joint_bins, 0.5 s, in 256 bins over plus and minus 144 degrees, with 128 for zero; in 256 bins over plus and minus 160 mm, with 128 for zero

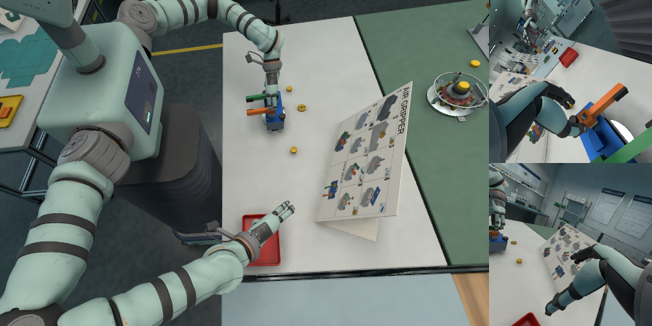R joints 109 106 -142 123 -138 -17 -106, 387 -308 1086, 14 50 -85, 88 32 34, 81, tips 13 -10 103, 18 89 104, 3 90 105. L joints 52 56 -56 104 115 -69 -23, 421 130 1002, 0 0 -100, -2 100 0, 39, tips 13 -13 104, 18 -65 106, 3 -65 105. Torso joints 358. Base. Camera 386 -480 1714, -9 46 -88, 99 -3 -12

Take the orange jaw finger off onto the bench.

128 128 128 128 128 128 128 255 128 128 128 128 128 128 128 128 128 125 126 127 126 125 130 125 125 128 128 128 128 128 128 128 128 128 128 128 128 128
